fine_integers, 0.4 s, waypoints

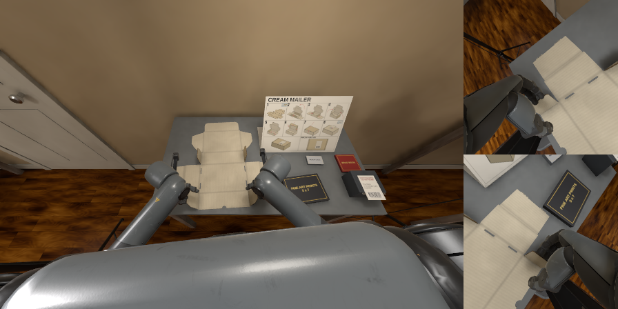R 333 -130 878, 2 61 -79, -4 -79 -61, 50, tips 17 13 124, 27 81 125, 6 77 123, -16 81 121. L 346 148 879, -2 -61 -79, -3 -79 61, 51, tips 17 -13 124, 27 -82 124, 6 -78 124, -16 -81 121. Base. Head -6 58. Camera 117 -7 1524, 53 -5 -85, -10 -99 0
33336,-12954,87847,-24801,608,-100,4975,1669,1268,12372,2662,8057,12456,560,7730,12334,-1562,8084,12112,34562,14830,87913,24889,-442,-196,5105,1677,-1279,12369,2680,-8244,12441,560,-7825,12369,-1562,-8084,12093,0,0,0,-1033,10125

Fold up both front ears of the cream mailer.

33510,-9129,88003,-23594,559,-153,3536,1775,2691,12275,2548,7209,12457,560,7395,12421,-1552,7479,12114,34398,10822,87910,23640,-444,-267,1564,1900,-4042,11859,2512,-6500,12282,560,-7265,12370,-1553,-7480,12096,1,0,-3,-1030,10125
